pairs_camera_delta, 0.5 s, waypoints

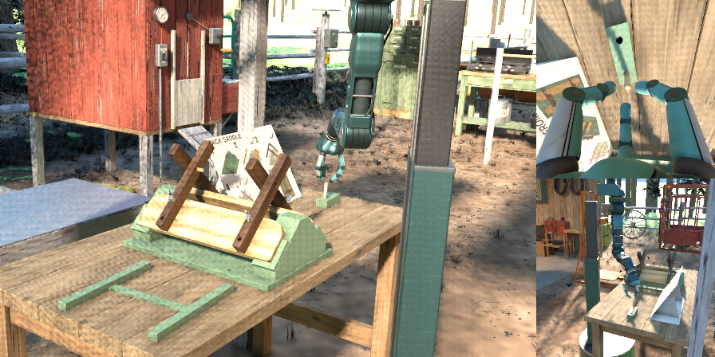R 210 -9 2267, -8 93 35, 31 36 -88, 34, tips 0 -25 153, 22 13 152, -22 13 152. Base. Camera 641, 4 -97 -25

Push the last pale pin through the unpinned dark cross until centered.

position x=-1 y=+27 z=+7 rotation rx=-0.2 ry=-0.1 rz=+0.5 grip=+1 thumb thumb_x=+0 thumb_y=+0 thumb_z=-1 index index_x=-1 index_y=-1 index_z=+0 middle middle_x=+1 middle_y=+0 middle_z=+0 | base forward=+0 left=+0 turn_left=+0.0
